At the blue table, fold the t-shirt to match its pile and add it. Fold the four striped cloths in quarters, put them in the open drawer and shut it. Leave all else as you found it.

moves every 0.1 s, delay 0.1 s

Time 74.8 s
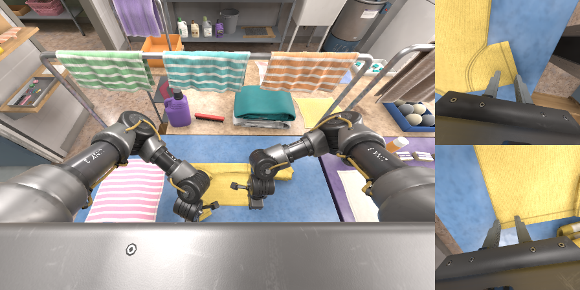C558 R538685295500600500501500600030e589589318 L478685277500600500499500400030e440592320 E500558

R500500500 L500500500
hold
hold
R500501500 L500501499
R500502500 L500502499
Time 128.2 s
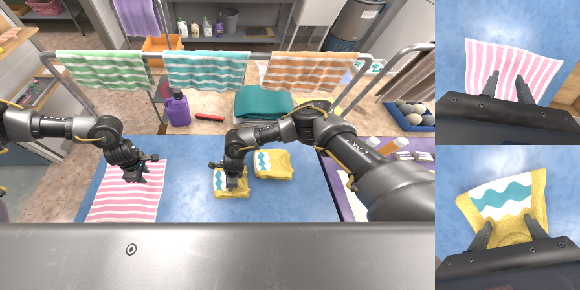C558 R516684316500600500501500600068e568584324 L424664315500600500498500400036e373562306 E500558

hold
hold
R501503499500500500496
hold
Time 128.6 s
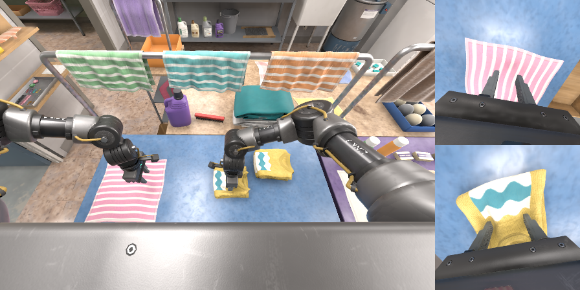C558 R516684316500600500502500600062e568585324 L424664315500600500498500400036e373562306 E500558

R500503499500500500497
hold
R501503499499499500496
hold
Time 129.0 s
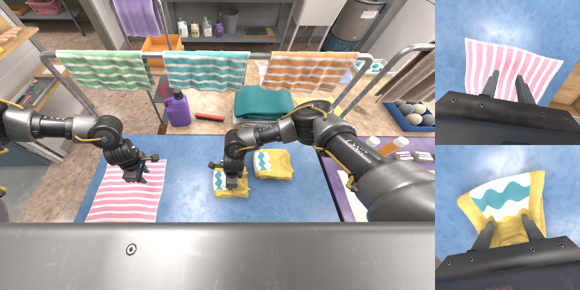C558 R516685316500600501501499600056e568585324 L424664315500600500498500400036e373562306 E500558

R501503499499500500497
R500504499
R500503499500500500496
hold
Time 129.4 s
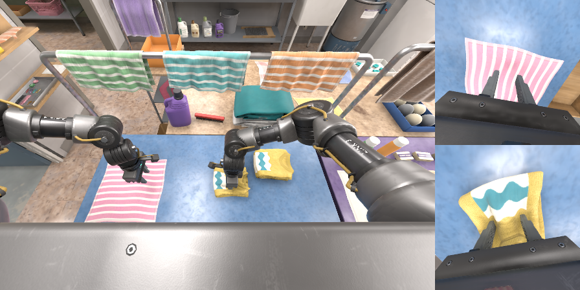C558 R516685316500600500501500600050e568585324 L424664315500600500498500400036e373562306 E500558

R501503499499500500497
hold
R501504499499500500496
hold
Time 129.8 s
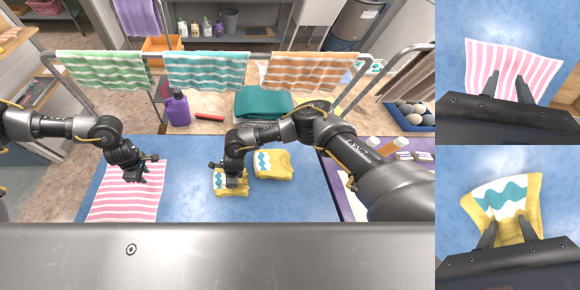C558 R516685316500600500501500600043e568585324 L424664315500600500498500400036e373562306 E500558

R501503499500500500497
hold
R500503499499500500496
hold
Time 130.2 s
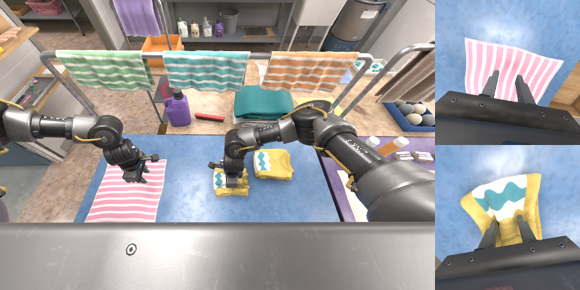C558 R516685316500600501501499600038e568585324 L424664315500600500498500400036e373562306 E500558

R500503499499500500497
hold
R501503499500500500496
hold
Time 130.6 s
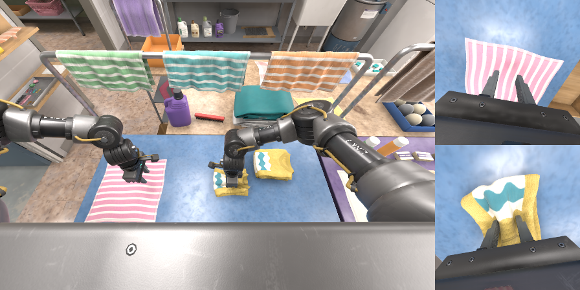C558 R516685317500600500501500600032e568585324 L424664315500600500498500400036e373562306 E500558

R501504499499500500497
hold
R501503498499500500496
hold
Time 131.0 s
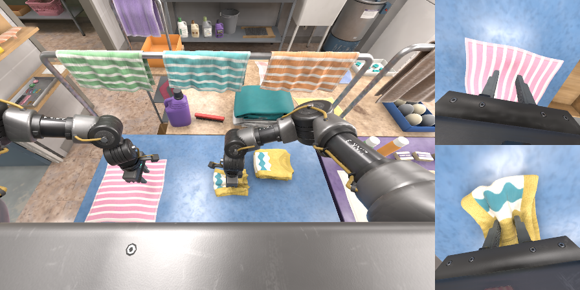C558 R516685317500600500501500600026e568585324 L424664315500600500498500400036e373562306 E500558

R500503499500500500497
hold
R501503499499500500496
hold
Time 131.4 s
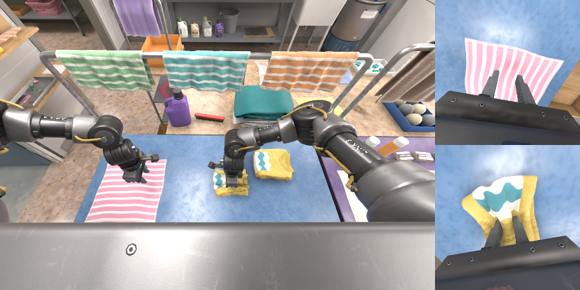C558 R516684317500600500501500600021e568585324 L424664315500600500498500400036e373562306 E500558

R500504499500500500496
hold
R501503498499500500496
hold
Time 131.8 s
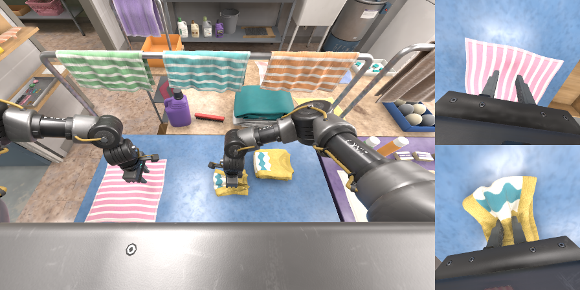C558 R516685317500600501501499600017e568585324 L424664315500600500498500400036e373562306 E500558

R501503499499500500496
hold
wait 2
R500504498500500500496
hold
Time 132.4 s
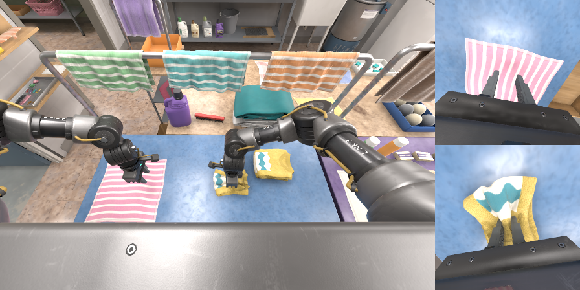C558 R516684317500600500501500600015e568585324 L424664315500600500498500400036e373562306 E500558

R500503498499500500506
R501503499
hold
hold
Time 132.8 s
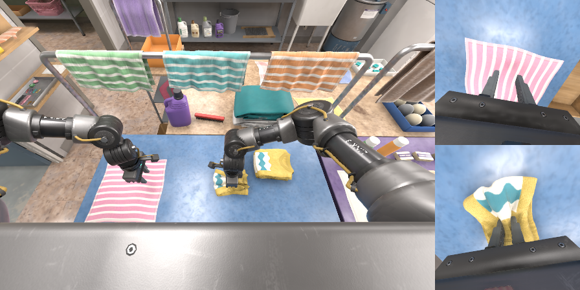C558 R516684316500600500501500600015e568585324 L424664315500600500498500400036e373562306 E500558

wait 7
R500497500500500500500
R501494499
R501491499500500500506
R501489500
